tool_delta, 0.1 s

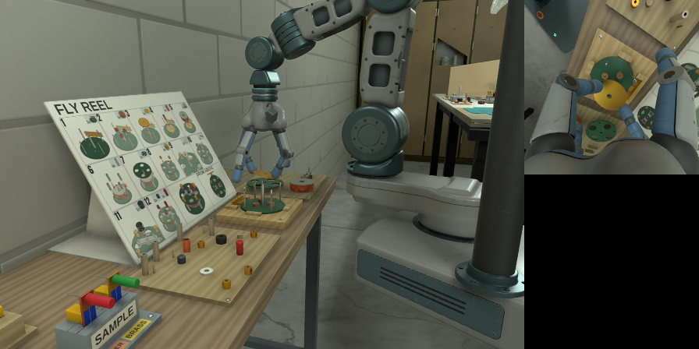R 2 215 892, -2 100 -2, -81 -1 59, 45, tips 0 -33 156, 100 0 155, 0 31 156, -99 0 155. Base. Camera 317, 0 25 97, 100 1 0

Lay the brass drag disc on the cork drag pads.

R507497500501497495485t500508497i498500501m500489496r501500501 B500500500
